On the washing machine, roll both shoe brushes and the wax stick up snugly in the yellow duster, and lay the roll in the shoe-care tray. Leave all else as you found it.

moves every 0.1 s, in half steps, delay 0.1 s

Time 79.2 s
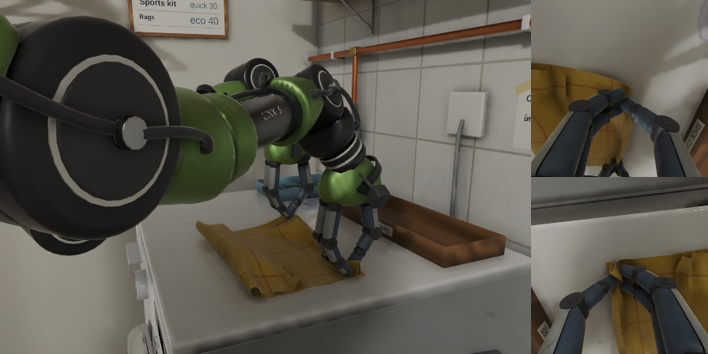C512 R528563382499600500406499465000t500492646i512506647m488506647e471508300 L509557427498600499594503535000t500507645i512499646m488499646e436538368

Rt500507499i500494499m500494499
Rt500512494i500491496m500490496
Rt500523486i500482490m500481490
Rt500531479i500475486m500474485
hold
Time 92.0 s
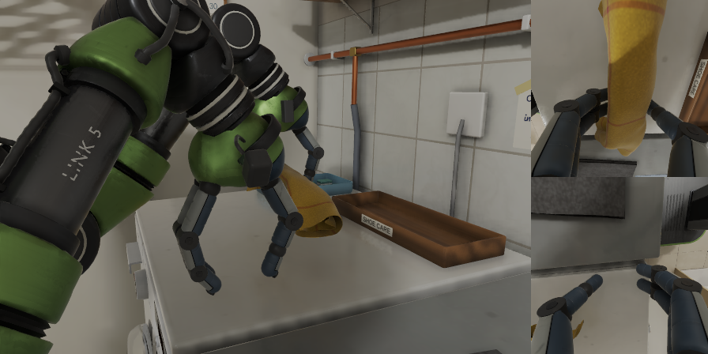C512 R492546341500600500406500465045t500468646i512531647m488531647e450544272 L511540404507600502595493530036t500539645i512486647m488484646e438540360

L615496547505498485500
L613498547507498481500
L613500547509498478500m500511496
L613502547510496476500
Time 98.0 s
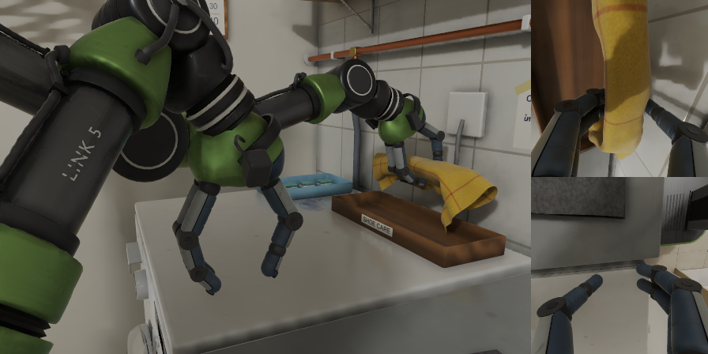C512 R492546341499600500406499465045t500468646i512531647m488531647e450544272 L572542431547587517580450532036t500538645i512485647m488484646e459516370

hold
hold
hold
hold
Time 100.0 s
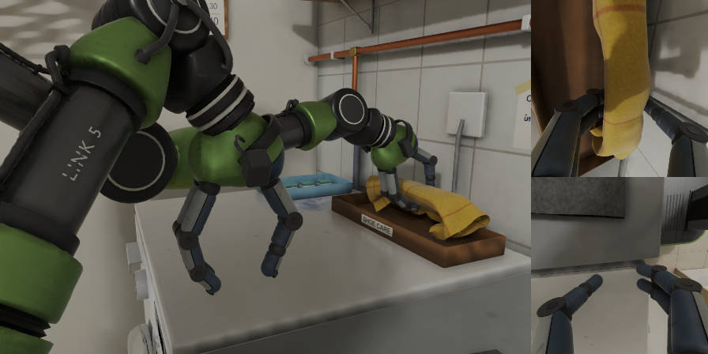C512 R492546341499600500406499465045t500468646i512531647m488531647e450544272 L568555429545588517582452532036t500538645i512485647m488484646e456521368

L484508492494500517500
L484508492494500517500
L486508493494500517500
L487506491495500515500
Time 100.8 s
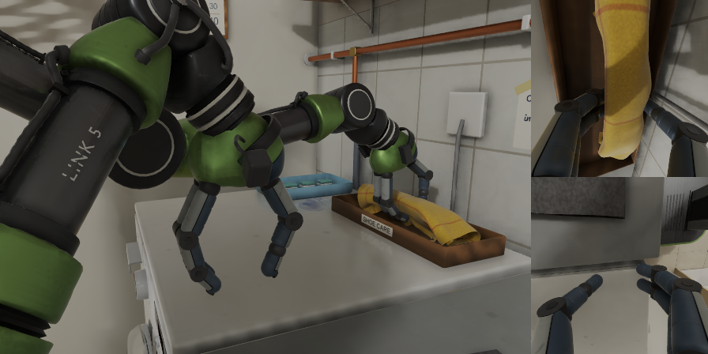C512 R492546341499600500406499465045t500468646i512531647m488531647e450544272 L564559428529595511589469535036t500538645i512485647m488484647e459517370

L491504496494500513500
L492504494494500513500
L491502496497500512500
hold
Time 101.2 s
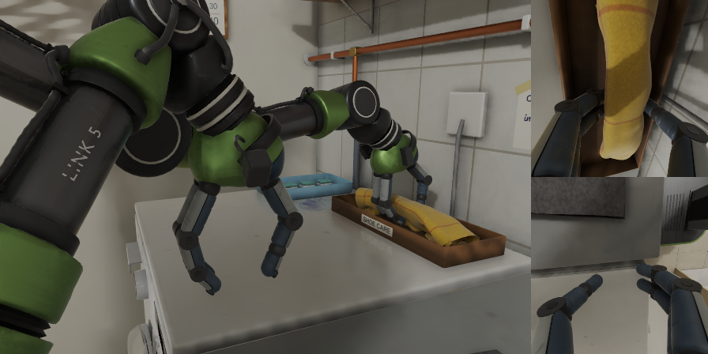C512 R492546341499600500406499465045t500468646i512531647m488531647e450544272 L563560427522597508590476535036t500538645i512485647m488484647e461513371

L495500496
hold
hold
hold
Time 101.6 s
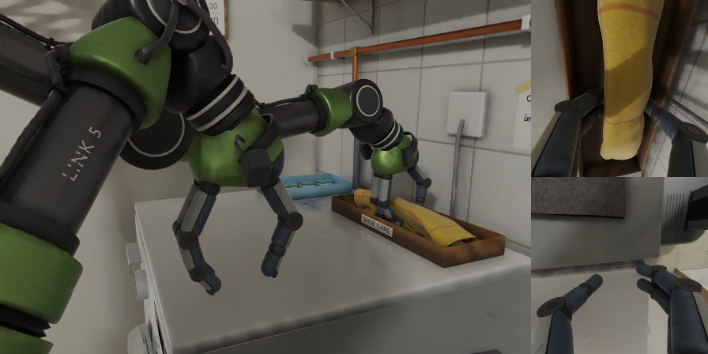C512 R492546341499600500406499465045t500468646i512531647m488531647e450544272 L562561427519598508591479535036t500538645i512485647m488484647e461512371

hold
hold
hold
hold
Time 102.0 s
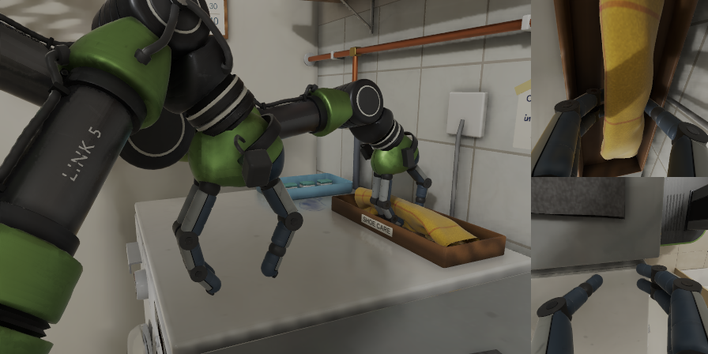C512 R492546341499600500406499465045t500468646i512531647m488531647e450544272 L562561427519598508591479535036t500538645i512485647m488484647e461512371

Lt500491499i500507497m500507498
Lt500510500i500496499m500496499
hold
Li500496499m500496499
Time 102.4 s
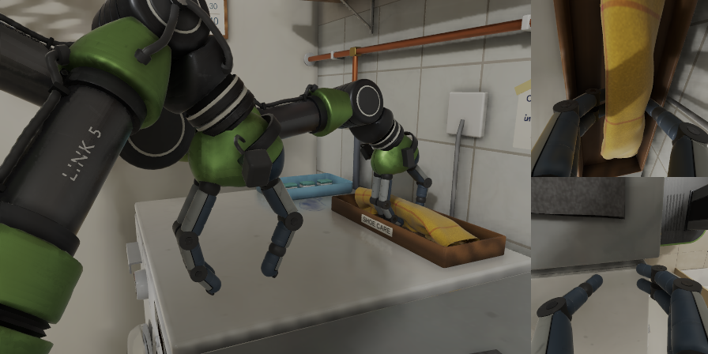C512 R492546341499600500406499465045t500468646i512531647m488531647e450544272 L562560427520598508591479535045t500545645i512483646m488482646e461512371

Lt500504500i500494500m500493500
Li500493500m500493501
Li500493501
hold
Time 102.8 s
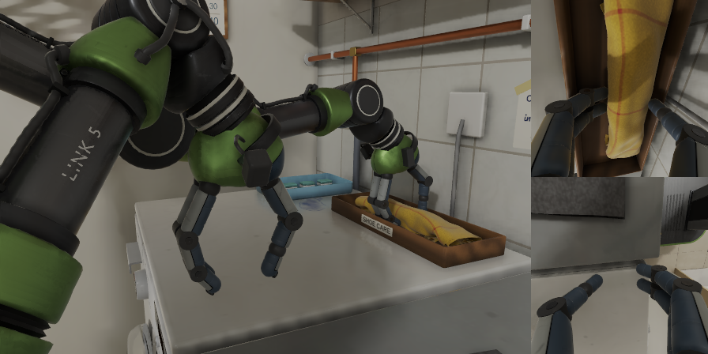C512 R492546341499600500406499465045t500468646i512531647m488531647e450544272 L562560427520598508591479535056t500548645i512476646m488475646e461512371

hold
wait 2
L497484496
L495470496
L495454497
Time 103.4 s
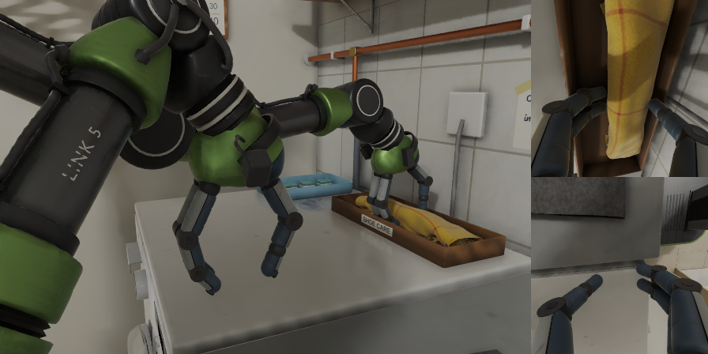C512 R492546341499600500406499465045t500468646i512531647m488531647e450544272 L562560427520598508591479535057t500548645i512474647m488474646e461512371

L491442496
L481422497
L464408496500502500500
L429412499499504502500
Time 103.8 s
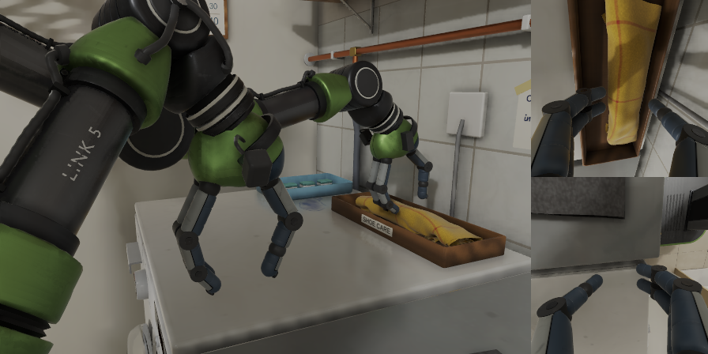C512 R492546341499600500406499465045t500468646i512531647m488531647e450544272 L561550427520598508591479535057t500548645i512474647m488474646e460514371

R499498497 L397428501500508504500
L371446504499510506500
L366456505499510506500
L380466504499510506500
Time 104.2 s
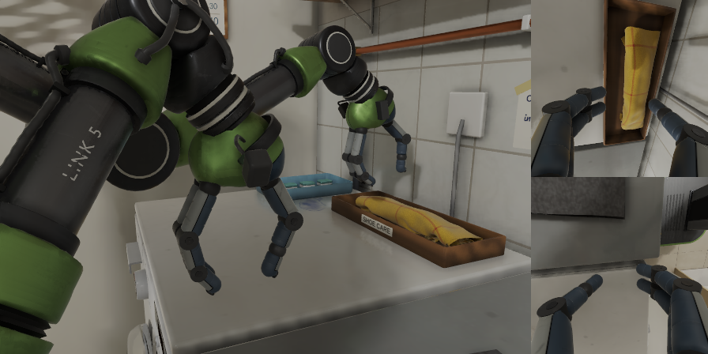C512 R492546341499600500406499465045t500468646i512531647m488531647e450544272 L545539427519598507593480532057t500548645i512474647m488474646e452523372

L403472502
L438482499
hold
L487496498499502502500
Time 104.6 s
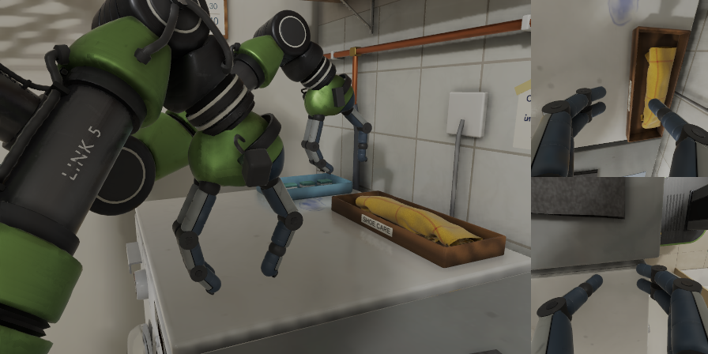C512 R492546341499600500406499465045t500468646i512531647m488531647e450544272 L530535428517598506594482529057t500548645i512474647m488474646e446527373

hold
hold
hold
hold
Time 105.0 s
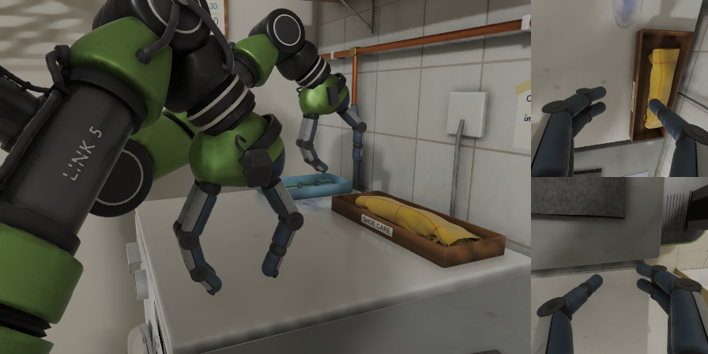C512 R492546341499600500406499465045t500468646i512531647m488531647e450544272 L530535428517598506594482528057t500548645i512474647m488474646e446527373

hold
hold
hold
hold
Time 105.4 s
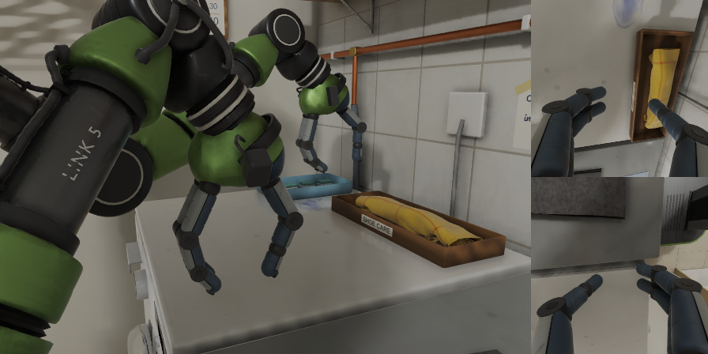C512 R492546341499600500406499465045t500468646i512531647m488531647e450544272 L530535428516598506594483528057t500548645i512474647m488474646e446527373

hold
hold
hold
hold
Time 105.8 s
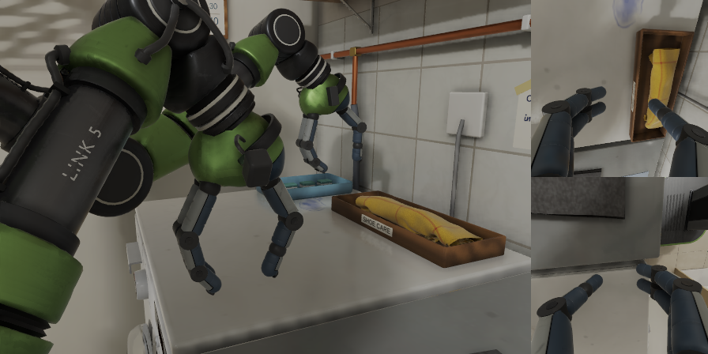C512 R492546341499600500406499465045t500468646i512531647m488531647e450544272 L530535428516598506594483528057t500548645i512474647m488474646e446527373

done
